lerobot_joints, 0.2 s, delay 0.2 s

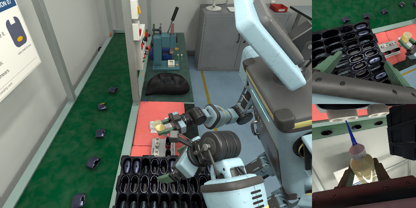R joints 18 13 -20 122 5 -27 5, 514 -114 154, 92 38 -8, -38 92 0, 46. L joints 88 52 -43 133 72 -93 -141, 458 189 318, 50 -29 -82, -50 -86 0, 110. Torso joints 437. Base. Camera 482 557 864, 5 -77 -64, -100 -5 -2
{"right_j1.pos": 17.9, "right_j2.pos": 12.5, "right_j3.pos": -19.6, "right_j4.pos": 121.9, "right_j5.pos": 5.1, "right_j6.pos": -26.7, "right_j7.pos": 5.2, "right_grip.pos": 42, "left_j1.pos": 87.6, "left_j2.pos": 51.9, "left_j3.pos": -43.2, "left_j4.pos": 133.1, "left_j5.pos": 71.8, "left_j6.pos": -93.1, "left_j7.pos": -140.8, "left_grip.pos": 100, "t1.pos": 437.1, "forward.pos": 0.0, "left.pos": 0.0, "turn_left.pos": 0.0}

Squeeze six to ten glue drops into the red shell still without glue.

{"right_j1.pos": 17.8, "right_j2.pos": 13.8, "right_j3.pos": -19.0, "right_j4.pos": 122.0, "right_j5.pos": 6.1, "right_j6.pos": -26.3, "right_j7.pos": 5.5, "right_grip.pos": 40, "left_j1.pos": 87.6, "left_j2.pos": 51.9, "left_j3.pos": -43.2, "left_j4.pos": 133.1, "left_j5.pos": 71.8, "left_j6.pos": -93.1, "left_j7.pos": -140.8, "left_grip.pos": 100, "t1.pos": 437.1, "forward.pos": -0.1, "left.pos": -0.2, "turn_left.pos": 0.0}
